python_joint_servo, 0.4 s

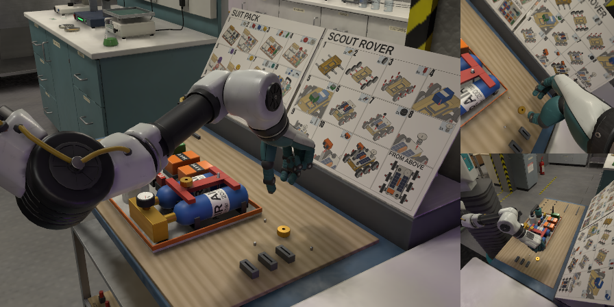R joints 17 46 81 40 -64 8, 499 -549 108, -1 0 -100, 97 -23 -1, 37, tips 15 21 124, 24 73 125, 6 73 125, -10 40 66, -21 40 60. Torso joints 445. Base. Camera -265 -833 535, 81 41 -42, 45 -89 0
arm.servo_j([0.294, 0.803, 1.421, 0.691, -1.123, 0.135])
arm.gripper.move(0.037)
arm.move_thumb(0.015, 0.021, 0.124)
arm.move_index(0.024, 0.073, 0.125)
arm.move_middle(0.006, 0.073, 0.125)
arm.move_ring(-0.010, 0.040, 0.066)
arm.move_little(-0.021, 0.040, 0.060)
torso.move(0.445)
base.move(0.000, 0.000, 0.000)

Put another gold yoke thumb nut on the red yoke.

arm.servo_j([0.363, 0.765, 1.186, 0.865, -1.020, -0.271])
arm.move_thumb(0.015, 0.020, 0.124)
arm.move_index(0.024, 0.072, 0.125)
arm.move_little(-0.021, 0.040, 0.059)
